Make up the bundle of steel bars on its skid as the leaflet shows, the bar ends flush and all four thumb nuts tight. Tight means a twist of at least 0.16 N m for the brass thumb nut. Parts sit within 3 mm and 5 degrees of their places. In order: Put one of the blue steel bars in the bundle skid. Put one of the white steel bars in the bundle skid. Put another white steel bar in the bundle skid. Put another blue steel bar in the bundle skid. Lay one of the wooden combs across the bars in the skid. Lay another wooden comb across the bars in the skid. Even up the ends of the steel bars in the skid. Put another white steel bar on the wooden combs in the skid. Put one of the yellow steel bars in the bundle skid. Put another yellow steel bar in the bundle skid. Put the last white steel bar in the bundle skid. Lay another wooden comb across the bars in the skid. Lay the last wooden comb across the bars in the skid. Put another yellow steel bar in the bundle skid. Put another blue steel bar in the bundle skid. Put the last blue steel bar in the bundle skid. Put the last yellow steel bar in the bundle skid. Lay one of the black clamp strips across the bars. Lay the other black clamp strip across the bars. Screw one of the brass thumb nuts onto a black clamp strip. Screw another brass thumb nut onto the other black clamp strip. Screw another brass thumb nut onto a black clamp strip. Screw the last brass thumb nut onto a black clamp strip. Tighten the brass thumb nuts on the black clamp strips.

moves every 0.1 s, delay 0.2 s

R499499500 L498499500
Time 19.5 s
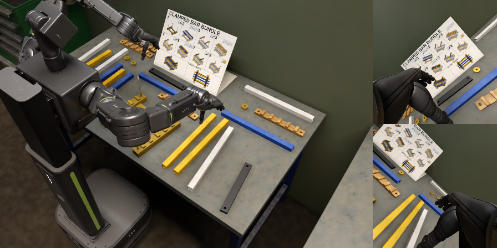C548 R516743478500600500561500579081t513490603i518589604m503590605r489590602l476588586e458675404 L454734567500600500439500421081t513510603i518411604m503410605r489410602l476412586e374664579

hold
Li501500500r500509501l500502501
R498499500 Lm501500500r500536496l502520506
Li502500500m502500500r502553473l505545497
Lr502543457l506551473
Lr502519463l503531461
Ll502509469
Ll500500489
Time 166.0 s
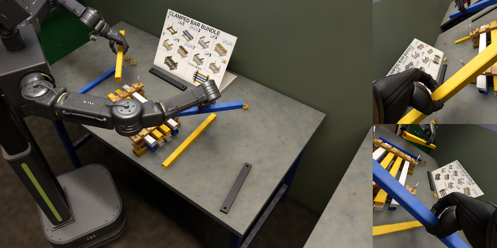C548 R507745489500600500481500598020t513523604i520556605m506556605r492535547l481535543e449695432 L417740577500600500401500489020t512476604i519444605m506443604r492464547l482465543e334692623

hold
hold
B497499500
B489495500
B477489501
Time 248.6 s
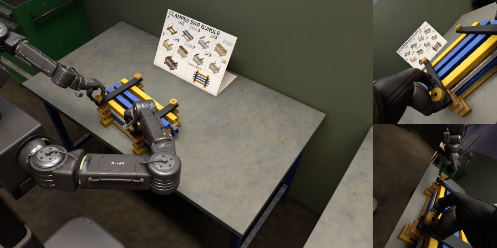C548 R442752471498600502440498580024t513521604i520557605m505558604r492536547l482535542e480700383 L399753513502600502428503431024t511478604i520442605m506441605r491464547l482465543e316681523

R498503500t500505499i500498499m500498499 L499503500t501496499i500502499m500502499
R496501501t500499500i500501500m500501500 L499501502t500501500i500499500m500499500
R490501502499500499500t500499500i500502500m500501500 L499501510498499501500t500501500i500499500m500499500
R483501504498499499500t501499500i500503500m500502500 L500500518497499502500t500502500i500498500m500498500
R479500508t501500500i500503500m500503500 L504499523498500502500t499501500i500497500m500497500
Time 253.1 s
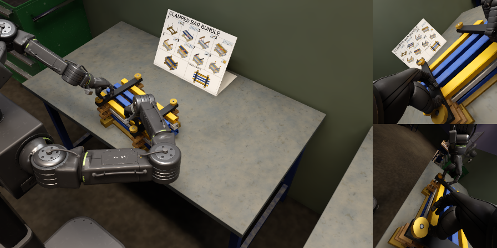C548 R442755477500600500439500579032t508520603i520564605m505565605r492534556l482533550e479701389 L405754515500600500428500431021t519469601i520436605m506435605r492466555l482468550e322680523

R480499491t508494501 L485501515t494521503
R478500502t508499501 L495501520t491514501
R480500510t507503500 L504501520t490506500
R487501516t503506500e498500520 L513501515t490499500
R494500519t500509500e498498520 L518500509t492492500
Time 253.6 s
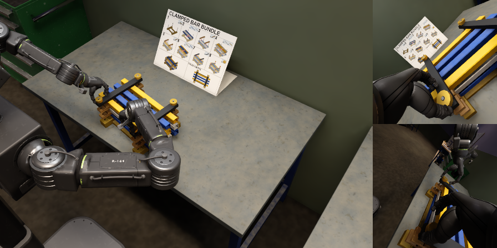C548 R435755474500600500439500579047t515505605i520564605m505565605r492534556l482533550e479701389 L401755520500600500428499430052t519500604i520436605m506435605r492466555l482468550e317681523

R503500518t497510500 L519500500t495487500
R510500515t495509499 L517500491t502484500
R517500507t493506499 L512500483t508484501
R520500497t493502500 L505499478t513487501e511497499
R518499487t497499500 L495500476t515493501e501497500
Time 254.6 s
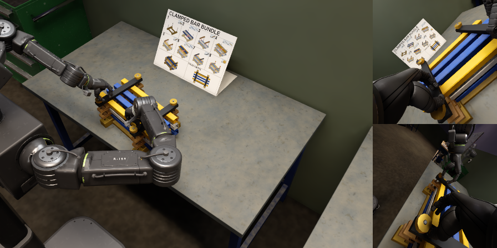C548 R442755475500600500439500579037t506515604i520564605m505565605r492534556l482533550e479701388 L404755515500600500428500431027t523475603i520436605m506435605r492466555l482468550e320680523

R478500502t508500501 L495501520t491513501
R479500510t507504500 L504500520t489505500
R486500516t505507500 L512500516t489498500
R493500519t501509499 L518500510t492491501
R503500519t498510499 L520500502t491484500
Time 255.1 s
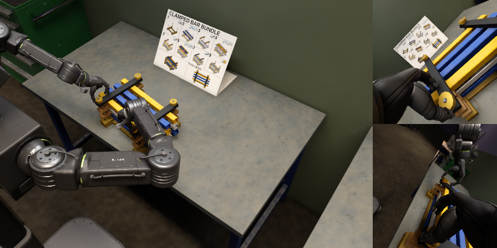C548 R434755474500600500439500579046t516506605i520564605m505565605r492534556l482533550e479701389 L401755520499600499428499430053t520501604i520436605m506435605r492466555l482468550e317681523

R511501516t496507499 L519500496t492476500e520497499
R518501508t496504500 L514500490t496469500
R521501500500500500500t497500500 L509500487t501465499
R521501491t497497501 L501499486t507462498
R517501484t496492501 L494499487t512462497
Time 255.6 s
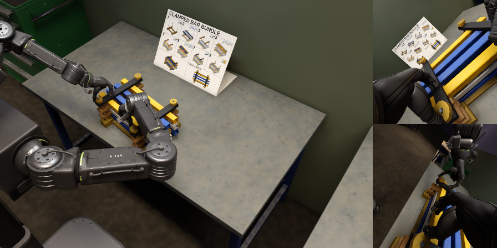C548 R437754481500600500439500579030t516521603i520564605m505565605r492534556l482533550e478702394 L405755518499600499428499431057t501505602i520436605m506435605r492466555l482468550e324680523

R509502478t497488502e503495479 L489498492t516463495
R501501476t500483502 L487497496t517466494
R498496480t504482502 L489493498t517469494
R498491486t510486501 L494489497t515473494
R500490492t510494501 L497488497t513476494
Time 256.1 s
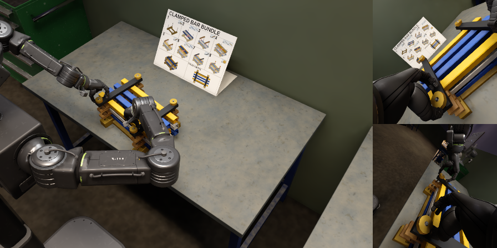C548 R441754474500600500439500579041t505511604i520564605m505565605r492534556l482533550e479700387 L400755515499600500428499431036t508484603i520436605m506435605r492466555l482468550e318681523

R503494495t503503500 L499490496t511479494
R503498496t500507500 Lt508484495
Rt499507500 Lt504493498
R500499498t499504500 Lt503496499
Lt503498499
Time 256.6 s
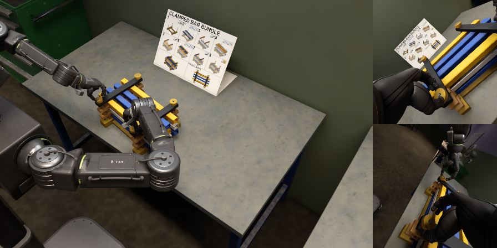C548 R441752472500600500439500579040t513512605i520564605m505565605r492534556l482533550e480699384 L399752514500600500428499431026t517474602i520436605m506435605r492466555l482468550e316679523

Lt500503501
Lt495513503
Lt494513503
Lt496510501
L498499499t498505500
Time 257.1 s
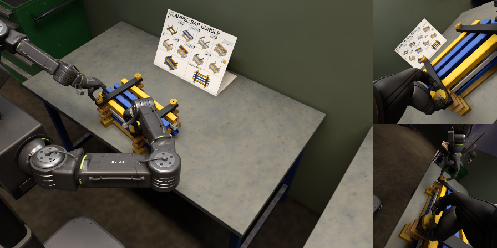C548 R441752472500600500439500579039t513513605i520564605m505565605r492534556l482533550e480699384 L400752514500600500428500431033t515481604i520436605m506435605r492466555l482468550e317679523

hold
hold
L499500499
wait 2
R499506501500501500500
R497511502
R490510503
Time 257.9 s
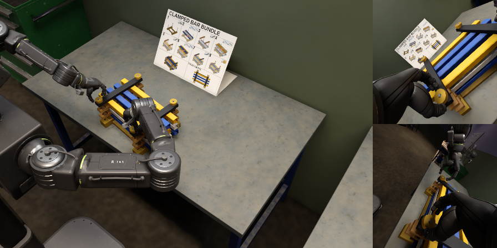C548 R441752472500600500439500579039t513513605i520564605m505565605r492534556l482533550e480699384 L399752514500600500428500430038t513486604i520436605m506435605r492466555l482468550e316679523

R483504503
R479501506
R480500510t502506500
R485500516t502510500
R492500520t500513499
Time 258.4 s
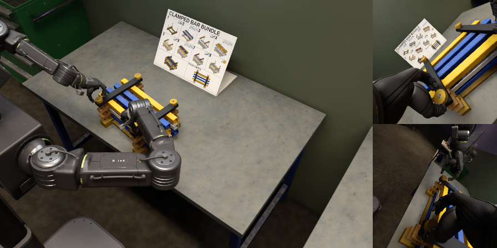C548 R437755473500600500440500580047t512505605i520564605m505565605r492534556l482533550e479701389 L399752513500600500428500430038t513486604i520436605m506435605r492466555l482468550e316679523

R502500520t496515499
R510500516t492512499
R517500507t491506499
R519499498t495499500
R516498489t500495501
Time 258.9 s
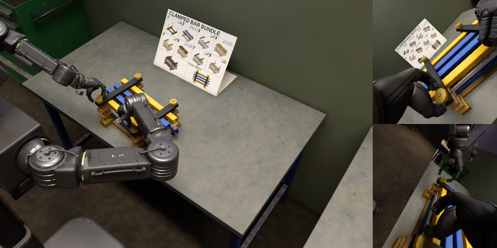C548 R436755481500600499440501580032t514520604i520564605m505565605r492534556l482533550e478702395 L399752514500600500428500430038t513486604i520436605m506435605r492466555l482468550e316679523

R511499483t501494501
R503500480t503492501e502497484
R496500480t504490501e502496485
R489500482t507486502
R483500486t511482502
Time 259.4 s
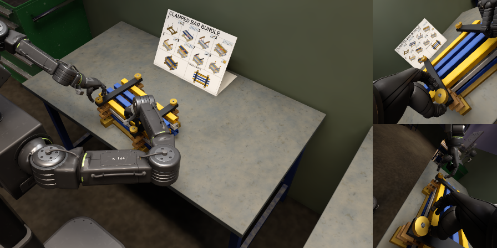C548 R441755477500600500440500580027t506525602i520564605m505565605r492534556l482533550e479701388 L399752514500600500428500430038t513486604i520436605m506435605r492466555l482468550e316679523

R480500493t514480503
R478500500t520480503
R483500506t527483504
R488500511t533488504
R497500511t536494504
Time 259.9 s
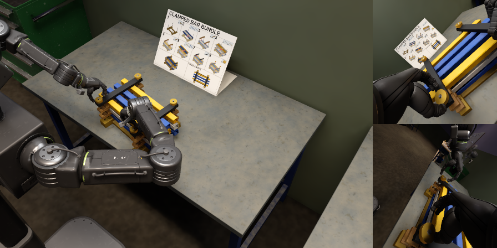C548 R436755477500600500439500579040t491512600i520564605m505565605r492534556l482533550e479701391 L400752514500600500428499430038t513486604i520436605m506435605r492466555l482468550e316679523

R503500509t536501503
R509500503t535507501
R512500496t531510500
R512500488t527512499
R508501482t522510498
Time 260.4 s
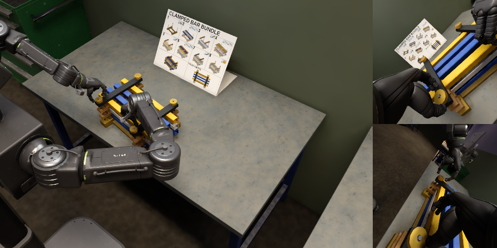C548 R439755481500600500439500579048t509504604i520564605m505565605r492534556l482533550e478702394 L400752514500600500428500430038t513486604i520436605m506435605r492466555l482468550e316679523

R501501477t519505498
R495500476
R493496478t519493500
R494491482t520487501
R495490485t523483502e501494494
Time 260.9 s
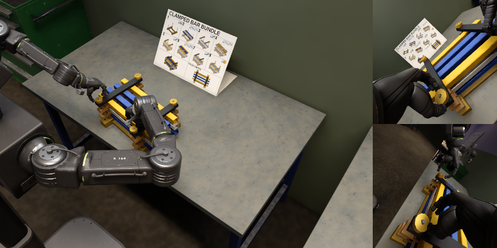C548 R442755476501600500439500579025t510527602i520564605m505565605r492534556l482533550e479701387 L399752515500600499428499430038t513486604i520436605m506435605r492466555l482468550e316679523

R496493485t525481501e501493495
R497497489t524484500e500498498 L498498497
Rt499496500
Rt487503501
Rt485505501
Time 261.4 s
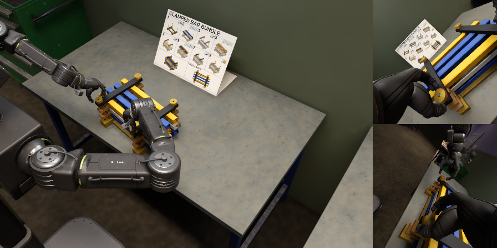C548 R441751471500600500440500580044t532508603i520564605m505565605r492534556l482533550e479700384 L399751513500600500428500431038t513486604i520436605m506435605r492466555l482468550e316679523

Rt489505500
R498499498t493503500
R498505501
R497511504
R491511505501500500500
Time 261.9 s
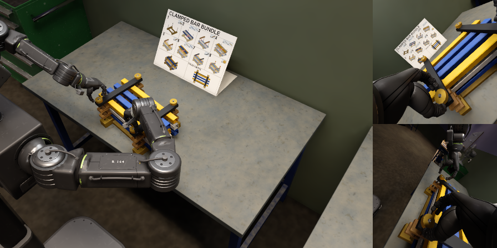C548 R442752472500600500440500580038t513514604i520564605m505565605r492534556l482533550e479700384 L399752514500600500428500430038t513486604i520436605m506435605r492466555l482468550e316679523

R483505505
R479501507
R479499511t502506500
R484499516t505512500
R489499520500500500500t508519500
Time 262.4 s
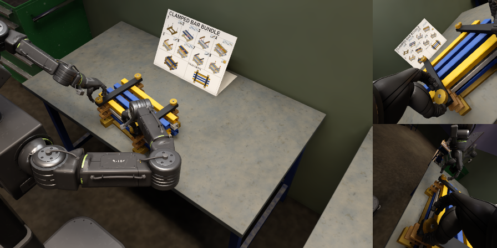C548 R438755474500600500440500580050t507502604i520564605m505565605r492534556l482533550e479702389 L400752514500600500428500430038t513486604i520436605m506435605r492466555l482468550e316679523

R495499521t508526500
R501499520t507533499
R506499515t504539498e500497505
R510499509t499544496e501497498
R511499501t497546495
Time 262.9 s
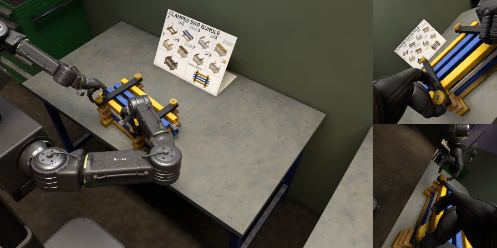C548 R438755478500600499440501580062t519490603i520564605m505565605r492534556l482533550e478702394 L400751513500600500428500431038t513486604i520436605m506435605r492466555l482468550e316679523

R509499494t493546494
R502499489t491543493
R497498487t490540492
R495494490t490537491
R496489494t490533490
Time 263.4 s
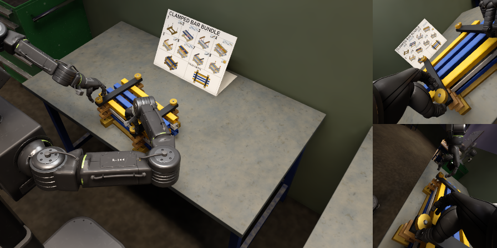C548 R442755475500600500440500580043t522509604i520564605m505565605r492534556l482533550e479701388 L399752514500600500428500430038t513486604i520436605m506435605r492466555l482468550e316679523

R498488498t492529491
R499489499t494526491
Rt496524492
Rt500513496
R499499500t503492504
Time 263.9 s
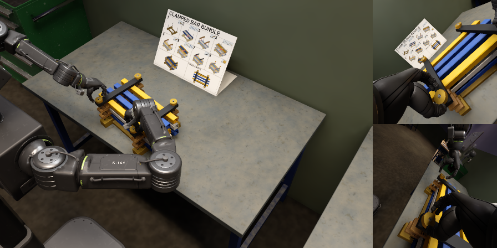C548 R442753472500600500440500580027t509525602i520564605m505565605r492534556l482533550e479700385 L399752514500600500428500430038t513486604i520436605m506435605r492466555l482468550e316679523

R500499498t504478507
Rt504478505
Rt503486502
Rt501492501
hold
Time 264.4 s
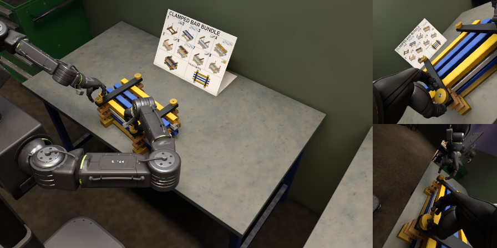C548 R442752472500600500440500580033t512519604i520564605m505565605r492534556l482533550e480700385 L399752514500600500428500430038t513486604i520436605m506435605r492466555l482468550e316679523

R500500500
hold
hold
hold
R499505497 L499506499
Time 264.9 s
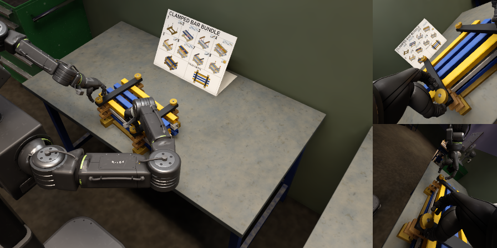C548 R442752472500600500440500580038t512514604i520564605m505565605r492534556l482533550e480700385 L399752514500600500428500430038t513486604i520436605m506435605r492466555l482468550e316679523

R498510495t500504500i500498500m500497500 L500511498t500497500i500502500m499503500
Rt500506500i500496500m500495500 Lt500495500i500504500m499505500
Rm500495500 Li500504500m500505500
Rt500505500i500496500m500495500 Lt499496500i500504500m500505500
Rt500504500i500496500m500495500 Lt499497500i500504500m500505500
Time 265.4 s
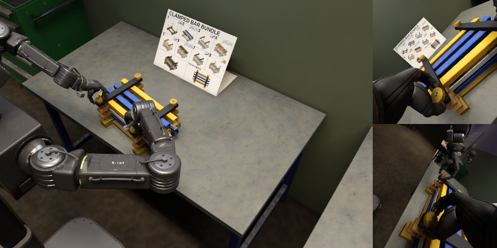C548 R442755471500600500440500580030t512518604i520561605m505560605r492534556l482533550e479701384 L399755514500600500428500430030t513482604i520439605m505440605r492466555l482468550e317681523

R499499499t500499500m500495500 Lt500497500i500504500m500499500
R499499499500501500500t501505499i500499500m500497499 L499499499500502500500t501500500i500499500m500501499
R499499499500508500500t502518495i499494499m500493497r500500498l500500499 L499499499500508500500t501488498i499505499m500507498r500500499l500499499e495496500
R499500498500516500500t503529490i498488497m500488495l500500498 L499500499500516500500t502479494i499510498m500512496r500500497l501500498
R499499499500521500500m500488495r500500497 L499500499500521500500t501479493i499511497m500512496l501500498
R499499499501523500500t504528489i498486496m499486494l500500498 L499500499500523500500t501477492i499512497m500513496r500500498l501500498
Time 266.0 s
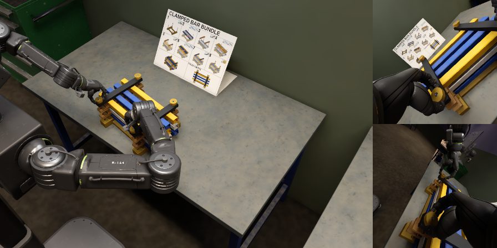C548 R442755471500600500444500583024t512521604i520558605m505557605r492534555l482533549e479700383 L399755514500600500424499434025t513479604i519441605m505442605r492466554l482467549e316680523

R499499500501523500500t506530487i498485495m499484493r500500498l500500498 L499499498500524499500t500475491i499514496m500514495r500500498l501500498
R500499500501523500500t508531487r500500498 L500499498500523499500t500473489i499516495m500515494r500500498l500500498e488501499
R500499500500519500500t510531487r500500498l501501498 L500499498500519499500t499470487i498518494m499516493r500500498l500500498
R500499500500514499500t512531487r500500498 L500499497500514500500r500500498l500500498
R500499499500510499500 L500499497500510500500t497471488m500514494r500500498l500499498e497501500
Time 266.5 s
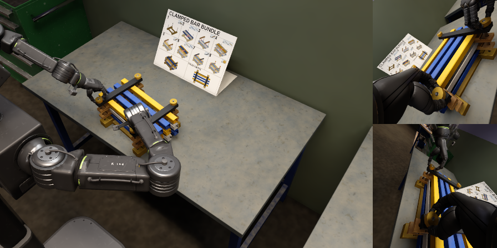C548 R442755471500600500475500597021t506523604i521556604m505556605r492534551l482533546e479701381 L399755514500600500407500463023t517478604i520441605m505444605r492466551l482467546e310680522

R500499499500509500500t514531487r500500498l500500498 L500499497500509500500r500499498
R499499499500500500500 L500499499500500500500t496471487e502499500
Rt516531487r500501498
Lt494470487r500499499l500499499
Rt517531486l500501499
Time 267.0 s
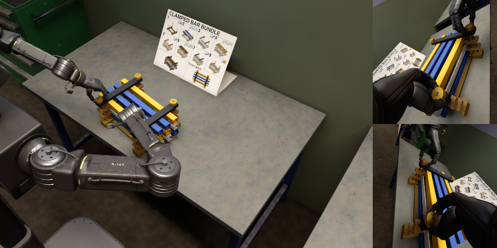C548 R442755471500600500484500599020t505523603i521556604m505556605r492534549l482534543e479702381 L399755514500600500404500472022t517478604i518441605m504444605r492465548l482466544e310680522

L499499498
Rt515529488i497488496m499486494r499501500 Lt498473489i499516495m500512495
Rt508514497i499494499m499494498 L500499498t496487496i500507498m500506498
R499499500t500499500i501500500m501500500r500499500l500499501 Lt500501500i500499500m501500500
Rt500499500i500501500m500501500r501499500 L501499499t500501500m501499500
Rt501499500i499502500m500502500 Lt500501500i500498500m500498500
Rt501499500i499503500m500502500 Lt499501500i500498500m500498500
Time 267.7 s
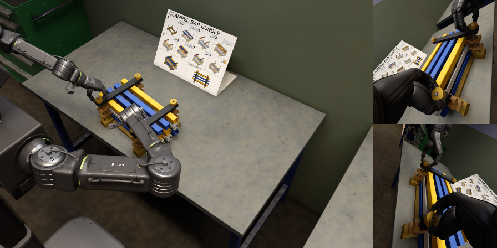C548 R442755471500600500483500598023t505521604i522556605m506557605r492535548l482534543e479702382 L399755514500600500404500471025t517480604i519440605m504443605r492465547l482465543e310679522

Rt501497500i500504500m500504500 Lt499503500i500496500m500496500
R500494498t504492500i500507500m500506500r499500503l500500502 L498494499t497506500i500495500m501493500r500500503l500501503
R500485496t506494500r499499503l500499503 L495485499t496505500i501497500m501495500r500501503
R502473490i499503500r499500505 L489473499t497503500i501499500m501497500r500501506l500501505
R503463483t503500500r500500504l501499504 L482463499t498500500l500500503e472490493
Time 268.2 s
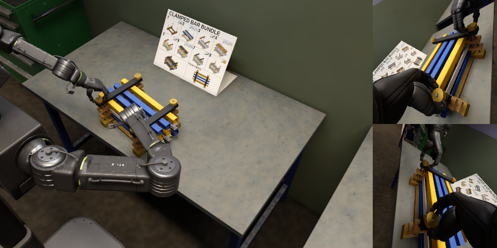C548 R442754471500600500483500599035t508515604i521563605m505563605r492534549l482534545e479701381 L400754514500600500404500471036t516485605i519435605m505437605r492465549l482466544e309678522

R505460477r500500503 L476460499r500501504l500500502e465493491
R506461474l500500503 L473462499r500500502l500500501
R506469477r500500502 L476469499l501501502
R505476482l500500501 L481476500
R503485488 L488485500
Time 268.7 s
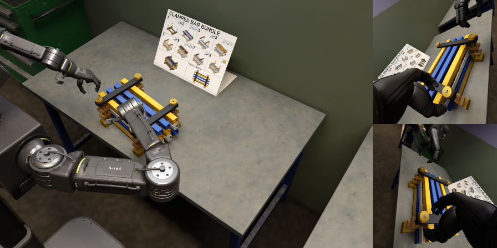C548 R444739463500600501483499599038t512514604i520565605m505564605r492534554l482533549e479694370 L391739514500600501404500471038t513486605i520435605m505435605r492466555l482467548e295675518

L494492500
hold
Rt501500500
hold
hold
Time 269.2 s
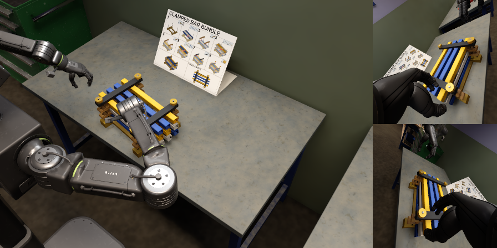C548 R445734459500600500483500599038t512514604i520565605m505564605r492534556l482533550e478693367 L387734514500600500404500471038t513486605i520435605m505435605r492466555l482467550e292674517

hold
hold
L500500499
hold
hold
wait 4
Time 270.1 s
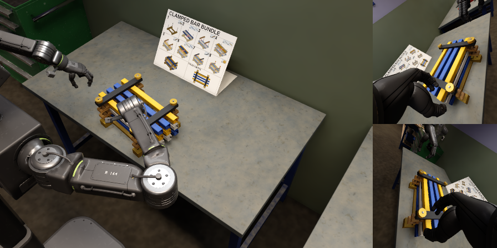C548 R445734459500600500483500599038t512514604i520565605m505564605r492534556l482533550e478693367 L387734514500600500404500471038t513486605i520435605m505435605r492466555l482467550e292674517

hold
hold
hold
hold
hold
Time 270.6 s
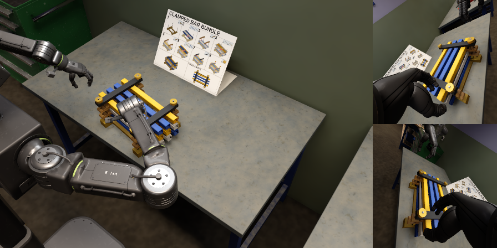C548 R445734459500600500483500599038t512514604i520565605m505564605r492534556l482533550e478693367 L387734514500600500404500471038t513486605i520435605m505435605r492466555l482467550e292674517

done
